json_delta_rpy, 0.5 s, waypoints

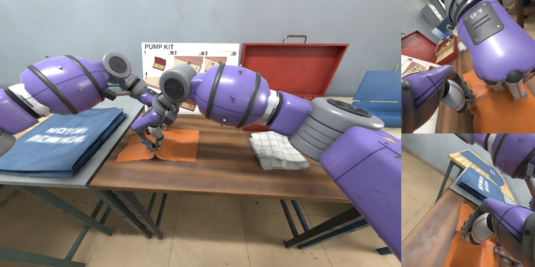R 488 165 848, -1 -1 -100, 11 99 -2, 0, tips 14 34 125, 24 49 125, 6 50 125, -10 43 56. L 593 155 846, 0 0 -100, -13 99 0, 0, tips 15 -33 124, 23 -45 124, 7 -45 124, -10 -43 56. Base. Head 3 41. Camera 212 4 1152, 75 4 -66, 5 -100 0

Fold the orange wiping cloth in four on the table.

{"right": {"position": {"x": -4.4, "y": -8.7, "z": 78.8}, "rotation": {"roll": 0.1, "pitch": -0.1, "yaw": 1.4}, "thumb": {"thumb_x": 2.9, "thumb_y": 20.7, "thumb_z": -7.8}, "index": {"index_x": -2.7, "index_y": -7.8, "index_z": -3.1}, "middle": {"middle_x": -0.3, "middle_y": -6.8, "middle_z": -3.8}, "ring": {"ring_x": -0.7, "ring_y": -0.5, "ring_z": -0.2}}, "left": {"position": {"x": -6.2, "y": -4.0, "z": 79.2}, "rotation": {"roll": -0.1, "pitch": 0.4, "yaw": 1.5}, "thumb": {"thumb_x": 1.7, "thumb_y": -16.4, "thumb_z": -5.2}, "index": {"index_x": -1.8, "index_y": 5.2, "index_z": -2.6}, "middle": {"middle_x": -1.7, "middle_y": 6.0, "middle_z": -3.6}, "ring": {"ring_x": 0.0, "ring_y": 0.0, "ring_z": -0.1}}, "base": {"forward": 0.0, "left": 0.1, "turn_left": 0.0}}
